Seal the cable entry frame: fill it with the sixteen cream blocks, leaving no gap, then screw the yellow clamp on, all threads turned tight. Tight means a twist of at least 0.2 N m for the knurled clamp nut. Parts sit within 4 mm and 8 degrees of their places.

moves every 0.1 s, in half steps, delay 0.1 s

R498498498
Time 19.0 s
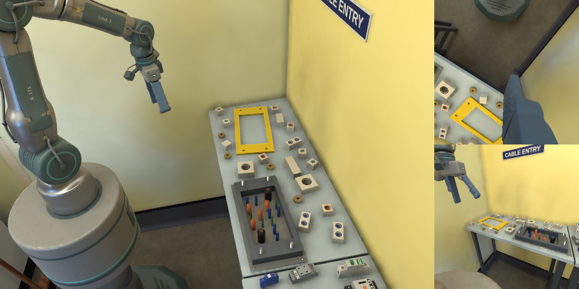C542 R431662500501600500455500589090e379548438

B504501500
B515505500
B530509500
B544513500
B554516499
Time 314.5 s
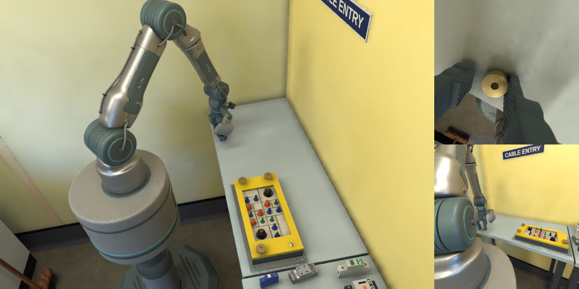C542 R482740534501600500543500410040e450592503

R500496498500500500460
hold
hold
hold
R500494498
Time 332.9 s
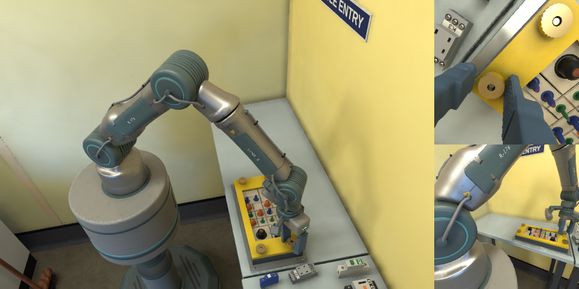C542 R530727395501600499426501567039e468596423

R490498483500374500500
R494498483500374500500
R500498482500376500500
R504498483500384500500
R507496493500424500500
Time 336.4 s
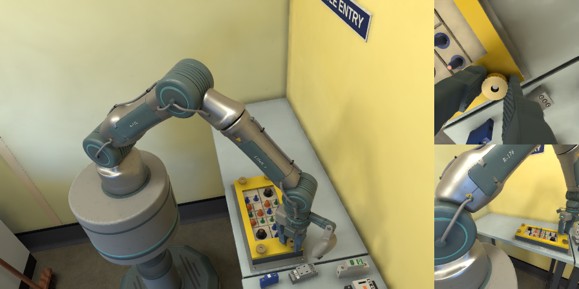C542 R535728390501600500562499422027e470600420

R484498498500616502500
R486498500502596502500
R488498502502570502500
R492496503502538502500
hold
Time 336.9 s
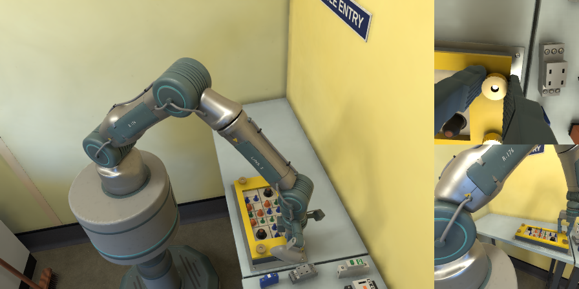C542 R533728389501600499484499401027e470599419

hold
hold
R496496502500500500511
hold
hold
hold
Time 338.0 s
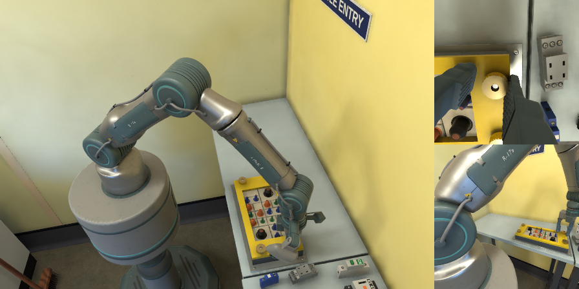C542 R533728389501600499486500401038e469599419

R512496497500410500500
R517498504500386500500
R515498510500376500500
R512498515500374500500
R508496515500374498500
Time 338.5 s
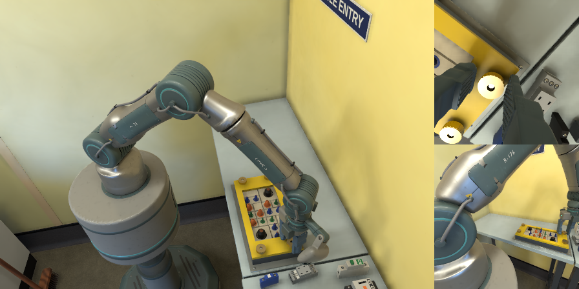C542 R536728389500600500568500426038e472601420

R506496517500374498500
R502496518500374500500
R499498520500376500500
R492496519502376500500
R488496518502374500500
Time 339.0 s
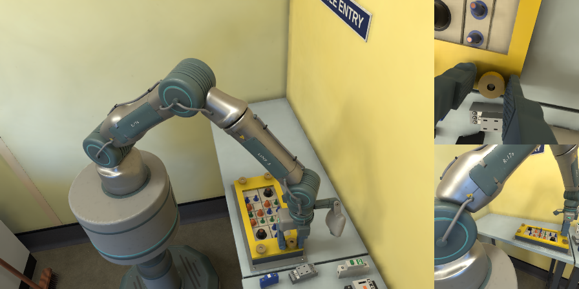C542 R538728394500600499596500528038e472600422

R484496516500374500500
R482498514500376500500
R479496511500376500500
R480496505500374500500
R478498501500374500500
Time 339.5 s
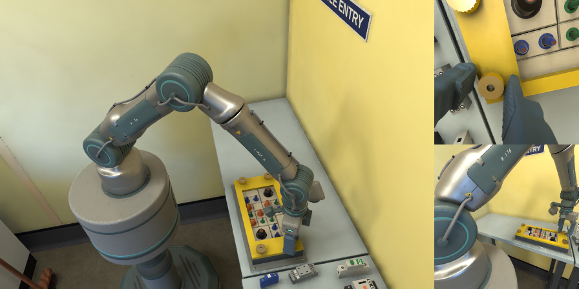C542 R534728397501600499517501599038e470597424

R479498497500374500500
R479496493500376500500
R482496488500376500500
R484496486500374502500
R490498483500374502500
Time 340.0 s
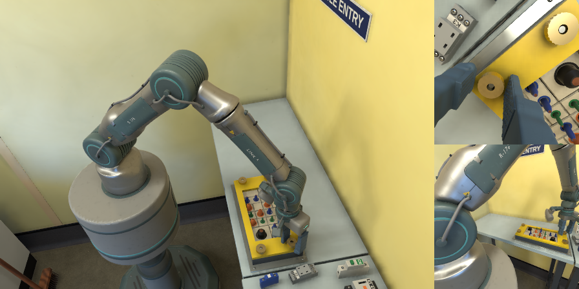C542 R530728395501600499426501568038e468596423

R494498483500374500500
R498498482500374500500
R500496482500374500500
R504498487498402500500
R506498497498450500500
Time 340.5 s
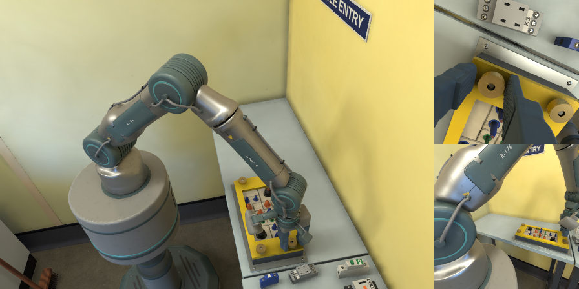C542 R529728390500600500411500454038e468597420

R505498505500486500462
hold
hold
hold
R498498500
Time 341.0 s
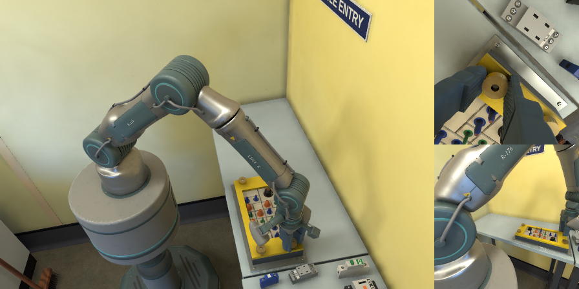C542 R530728391500600500418500443027e469598420

R498498500500500498500
R496498502500514498500
R497498504500542498500
R495498509500574498500
R495498511500602498500
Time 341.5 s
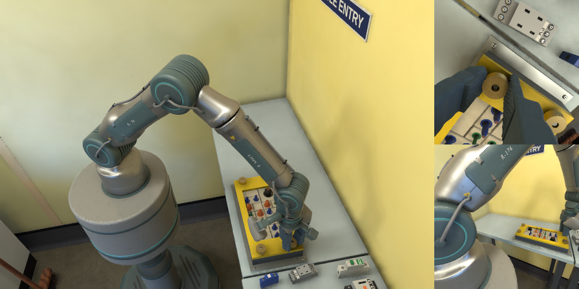C542 R530728391500600500408500460026e469597420

R498498512500618498500
R500498514500624498500
R502498514500624498500
R505498511500624498500
R507498509500624498500
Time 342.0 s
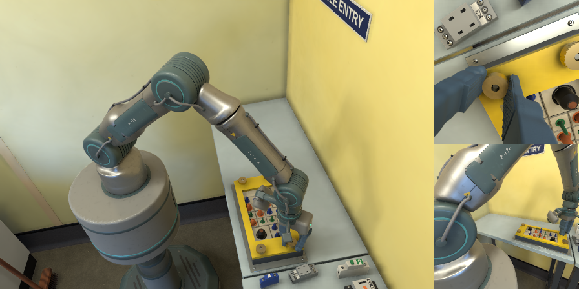C542 R531728394500600500420500559026e469597422

R509498507500626500500
R511498505498626500500
R510498501498624500500
R510498499498624500500
R509498495498624500500
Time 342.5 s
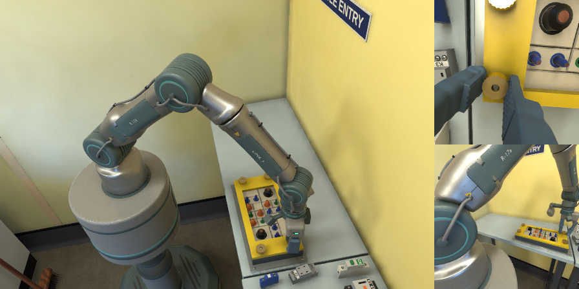C542 R534728395500600500528500596026e470598423

R507498493498626500500
R505498491498626500500
R503498490498624500500
R500498488498624500500
R498498488500624502500
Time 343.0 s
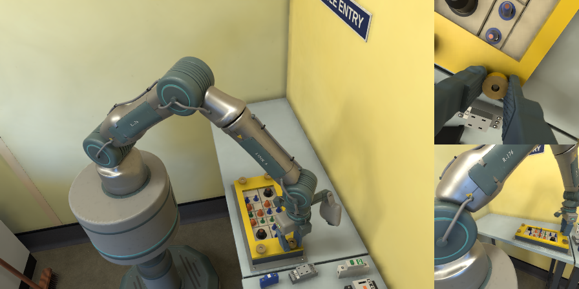C542 R537728393501600500598499517026e471600421

R495498489500624502500
R493498489500624502500
R489498491500626502500
R487498492500626502500
R485498494500626502500
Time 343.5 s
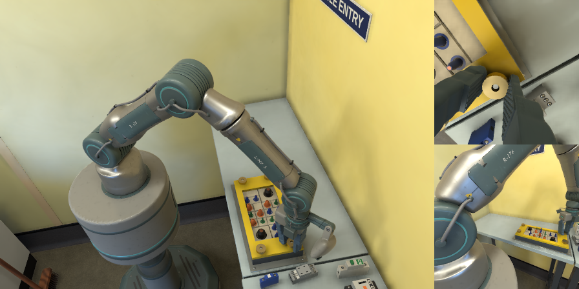C542 R535728389501600499559499420026e471600420

R486496498502614502500
R488496500502596502500
R490496501502572500500
R492496501502548500500
R496496501502528500500
